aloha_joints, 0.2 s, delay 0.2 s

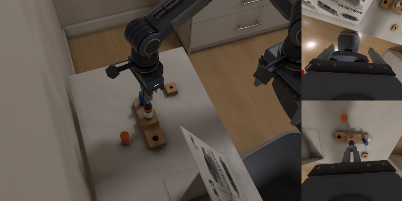R joints 9 38 6 72 -25 70 4, 563 -300 156, 0 0 -100, 0 -100 0, 9. L joints -48 28 -3 81 -13 86 48, 376 -39 317, 0 0 -100, 0 -100 0, 110. Torso joints 494. Camera 815 228 951, -26 -52 -82, -87 49 -3
[-0.842, 0.486, -0.053, 1.420, -0.220, 1.493, 0.838, 1.00, 0.153, 0.666, 0.106, 1.250, -0.442, 1.230, 0.075, 0.08, 0.494]

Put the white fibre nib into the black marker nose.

[-0.842, 0.486, -0.053, 1.420, -0.220, 1.493, 0.838, 1.00, 0.158, 0.680, 0.103, 1.262, -0.445, 1.203, 0.078, 0.06, 0.494]
